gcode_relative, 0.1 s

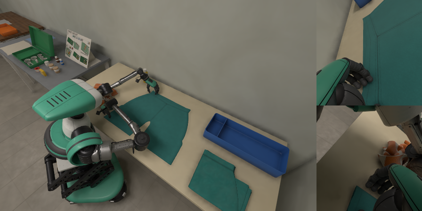R 294 122 816, 0 0 -100, -28 96 0, 44, tips 15 17 124, 21 76 125, 4 77 125, -12 77 122, -27 79 109. L 731 164 817, 2 -6 -100, -61 79 -6, 44, tips 15 -17 124, 21 -77 125, 4 -77 125, -12 -77 122, -28 -79 109. Base. Camera 228 -731 1761, 36 57 -74, 85 -52 1

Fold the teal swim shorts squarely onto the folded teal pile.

T1 G91 G1 X0.0 Y0.0 Z0.0 A0.0 B0.0 C0.0 S45.1
T2 G91 G1 X0.0 Y0.0 Z0.0 A0.0 B0.0 C0.0 S45.9
